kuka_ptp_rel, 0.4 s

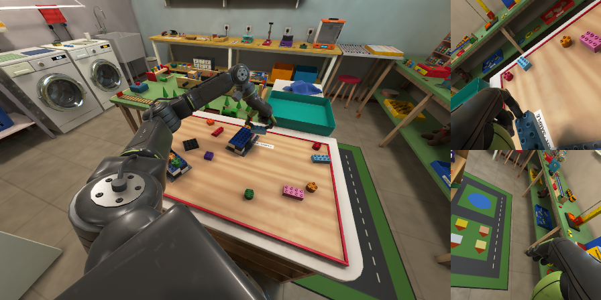R joints -9 82 53 111 87 -98 15, 356 -466 254, 0 0 -100, 100 0 0, 96, tips 15 -12 123, 21 106 124, 4 106 125, -13 107 122, -28 104 102. L joints 71 56 -55 78 100 -79 -42, 539 313 104, 0 0 -100, -50 87 0, 30, tips 16 -16 108, 16 -78 108, 6 -44 64, -10 -41 57, -21 -41 52. Torso joints 315. Base. Head 44 45. Camera 79 57 486, 50 49 -71, 70 -71 0

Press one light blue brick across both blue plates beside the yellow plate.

L: PTP_REL {A1 3.50, A2 -4.85, A3 0.86, A4 -19.98, A5 3.45, A6 -14.12, A7 -26.43}
L: GRIP(15.3)
L: SET_middle({middle_x 0.0, middle_y -1.3, middle_z -0.9})
L: SET_ring({ring_x -0.1, ring_y -1.1, ring_z -1.0})
L: SET_little({little_x -0.4, little_y -1.3, little_z -1.1})
